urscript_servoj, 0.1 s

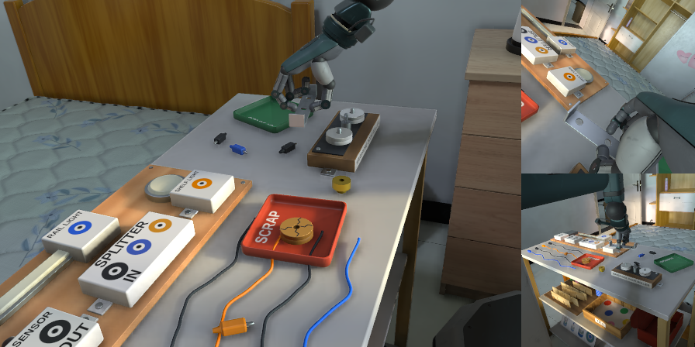R joints -13 74 101 -33 13, 569 143 107, 0 14 -99, 100 4 1, 11, tips 18 28 107, 18 64 109, 6 44 63. Torso joints 936. Camera 392 923 447, 28 -82 -50, -96 -28 -8
servoj([-0.2314, 1.2839, 1.7613, -0.5706, 0.2353])
rq_move(226)
set_thumb([0.018, 0.028, 0.107])
set_index([0.018, 0.064, 0.109])
set_middle([0.006, 0.044, 0.063])
set_torso([0.936])

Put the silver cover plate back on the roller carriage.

servoj([-0.1680, 1.2627, 1.8718, -0.6512, 0.2353])
rq_move(255)
set_thumb([0.018, 0.039, 0.102])
set_index([0.020, 0.051, 0.102])
